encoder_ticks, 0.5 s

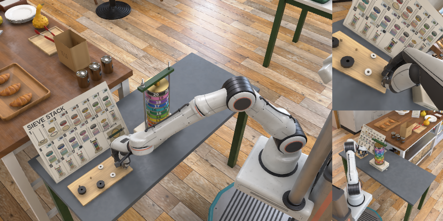R joints -39 37 90 -62 47 79, 657 358 33, 0 0 -100, 96 -29 0, 8, tips 21 51 177, 34 80 178, 9 80 179, -14 58 93, -30 56 84. Torso joints 428. Base. Camera 7 1006 1303, 38 -59 -72, -84 -54 0
1605,2474,3076,1343,2585,2946,8,21,51,177,34,80,178,9,80,179,-14,58,93,-30,56,84,428,0,0,2048

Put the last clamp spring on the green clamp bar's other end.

1606,2456,3079,1353,2596,2926,1,22,60,174,33,77,177,9,76,176,-14,58,89,-29,56,80,429,0,0,2048
